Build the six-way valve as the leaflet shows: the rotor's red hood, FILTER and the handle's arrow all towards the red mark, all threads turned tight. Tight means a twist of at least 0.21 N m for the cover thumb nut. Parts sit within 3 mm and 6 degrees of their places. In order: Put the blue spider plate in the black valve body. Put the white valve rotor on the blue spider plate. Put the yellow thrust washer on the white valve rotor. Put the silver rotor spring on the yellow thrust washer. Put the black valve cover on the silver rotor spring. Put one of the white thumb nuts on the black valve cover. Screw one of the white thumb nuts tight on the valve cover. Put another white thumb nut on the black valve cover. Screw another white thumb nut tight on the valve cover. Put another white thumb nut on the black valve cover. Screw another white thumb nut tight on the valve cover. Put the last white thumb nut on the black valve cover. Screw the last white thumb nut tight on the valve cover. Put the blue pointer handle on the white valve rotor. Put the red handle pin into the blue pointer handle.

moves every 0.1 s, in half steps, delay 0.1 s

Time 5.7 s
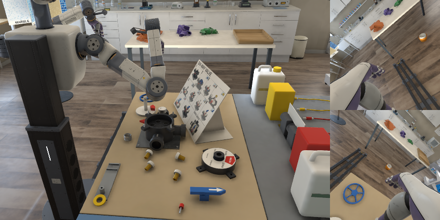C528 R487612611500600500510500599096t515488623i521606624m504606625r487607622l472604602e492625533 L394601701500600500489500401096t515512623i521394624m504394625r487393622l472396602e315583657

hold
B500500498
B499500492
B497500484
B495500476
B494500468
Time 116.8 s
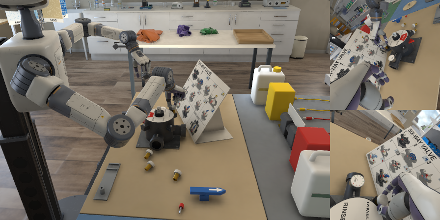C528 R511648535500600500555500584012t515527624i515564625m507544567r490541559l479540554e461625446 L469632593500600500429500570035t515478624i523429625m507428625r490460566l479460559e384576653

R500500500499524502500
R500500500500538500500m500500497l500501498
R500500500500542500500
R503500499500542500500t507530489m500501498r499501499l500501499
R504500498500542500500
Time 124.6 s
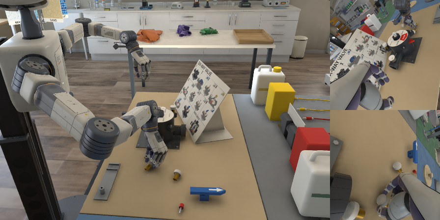C528 R486677465460591488578527443015t515525625i515566626m506543574r490540566l478539559e454608410 L470632593500600500429500570035t515478624i523429625m507428625r490460566l479460559e384576653

Rt500509498i501490497m500500497r500500498l501500498
Rt501515496i502486495r500500497
Rm500500497l501500497
Rt501516496i502486496m500500497r500500497
Rm500500497r500500497l500500498
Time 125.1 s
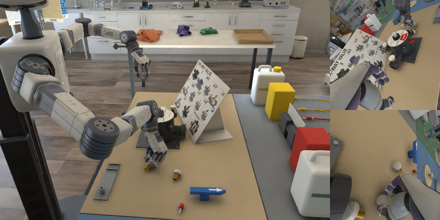C528 R486677465460591488578527443013t515526624i515564625m506544571r490540563l479539556e454608410 L470632593500600500429500570035t515478624i523429625m507428625r490460566l479460559e384576653

Rm500500497l500500498
Rm500500497r500500497l500500498
hold
R500492500m500500497r500501497l500501498
R500480500
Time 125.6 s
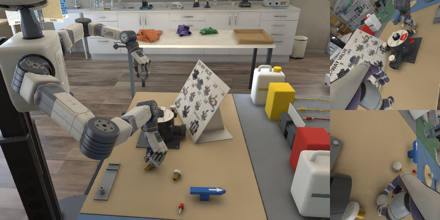C528 R486677465460591488578527443013t515526624i515564625m506544567r490540559l479540554e454608410 L470632593500600500429500570035t515478624i523429625m507428625r490460566l479460559e384576653

R500462504504496498500m500500497r500501498l500501498
R498444511510490494500
R493428524519480488500m500501498r500501498l500501499e490466471
R488414540531468479500e477460456
R484414551540458475500e466462447
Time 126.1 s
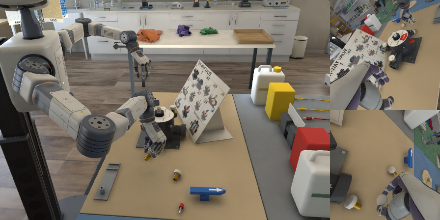C528 R486662470470595496587526458014t515526624i515564625m506545563r490542556l478541551e452602404 L470632593500600500429500570035t515478624i523429625m507428625r490460566l479460559e384576653

R483424553545456475500
R486444552548456477500
R489466554552454482500
R489486554554454490500
R490488557558452500500
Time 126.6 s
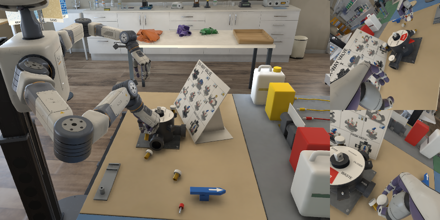C528 R482649485482594527598518505014t515526624i515564625m506545563r490542556l478542551e439597392 L470632593500600500429500570035t515478624i523429625m507428625r490460566l479460559e384576653

R491486558559452507500
R495482560561452511500
R496480558558454511500
R500480556556458512500
R501486549548464510500
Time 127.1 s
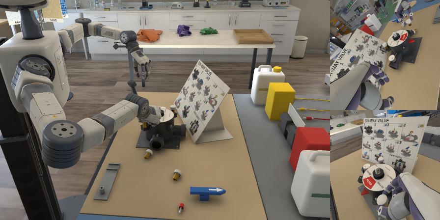C528 R479644501456570556585511552014t515526624i515564625m506545563r490542556l478542551e437600391 L470632593500600500429500570035t515478624i523429625m507428625r490460566l479460559e384576653

R501492538537472508500
R499500525525482505500
R500512512514492504500
R500518504
hold
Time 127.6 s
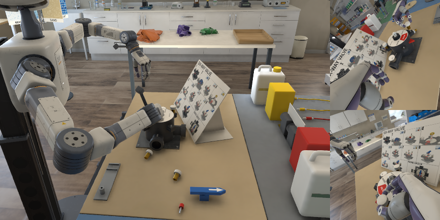C528 R479644507445556562576503565014t515526624i515564625m506545563r490542556l478542551e439609396 L470632593500600500429500570035t515478624i523429625m507428625r490460566l479460559e384576653

hold
hold
R498504499
R499508497502500501500
R499512497
R499512497502500501500
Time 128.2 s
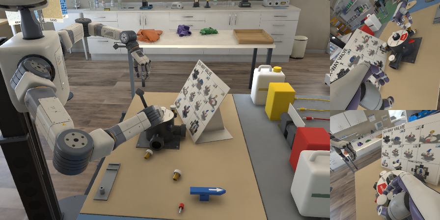C528 R479645507445555562576503565014t515526624i515564625m506545563r490542556l478542551e439610396 L470632593500600500429500570035t515478624i523429625m507428625r490460566l479460559e384576653

R498514499e500500500
R500514500
R501510498
hold
hold
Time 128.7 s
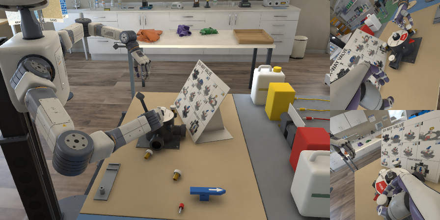C528 R478648507444555562576502565014t515526624i515564626m506545563r490542556l478542551e439610396 L470632593500600500429500570035t515478624i523429625m507428625r490460566l479460559e384576653

hold
Rt500507498i501492498
R500500500t499500500i500499500
Rt500498500i500502500
Rt500496500i500504500
Rt500490500i500512500m500500502r500499502l500499501
Rt500486500i500517499m500500504l500499504
Rt500491500i500512499m500500506r500499506l500499503
Ri500505500m500500506r500499504l501499506
